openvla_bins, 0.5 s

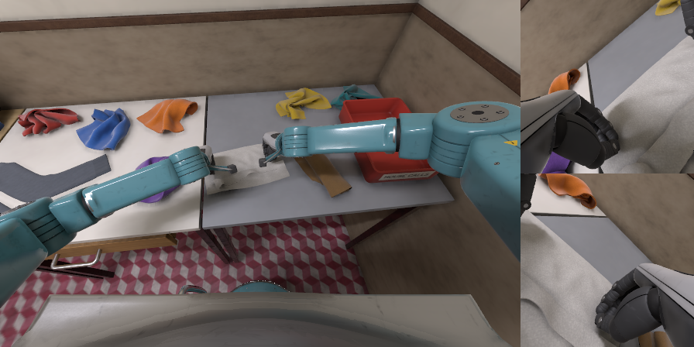R 31 -53 676, -6 52 85, -29 -82 48, 0, tips 16 43 122, 21 54 123, 4 57 124. L -156 -10 648, 3 50 86, 26 83 -49, 0, tips 16 -43 122, 21 -55 124, 4 -56 124. Base. Head 0 57. Camera 554, 0 -54 -84

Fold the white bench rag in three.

128 124 120 128 128 128 0 128 128 128 128 128 128 128 128 128 129 124 121 128 128 128 1 128 126 127 129 129 128 128 129 128 128 128 128 128 128
